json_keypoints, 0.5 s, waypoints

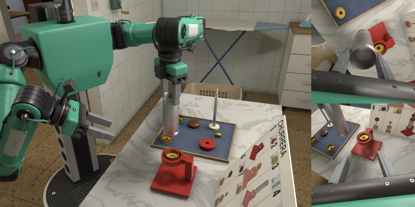R 613 -177 233, 41 75 -53, 88 -48 0, 59. L 639 41 263, -1 1 -100, 98 -17 -1, 51. Base. Camera 1165 -476 633, -67 58 -47, 67 74 -3
{"right": {"points": [564.1, -267.0, 296.0, 578.1, -158.5, 232.6, 647.8, -196.3, 233.0]}, "left": {"points": [639.9, 40.5, 383.0, 673.9, 35.3, 262.7, 604.2, 47.6, 263.2]}, "base": [0.0, 0.0, 0.000]}

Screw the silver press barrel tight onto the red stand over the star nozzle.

{"right": {"points": [564.2, -268.0, 295.8, 578.2, -159.5, 232.4, 647.9, -197.3, 232.8]}, "left": {"points": [699.4, -16.8, 380.2, 728.9, -12.9, 260.0, 668.5, -19.2, 260.3]}, "base": [-0.1, -0.1, 0.000]}
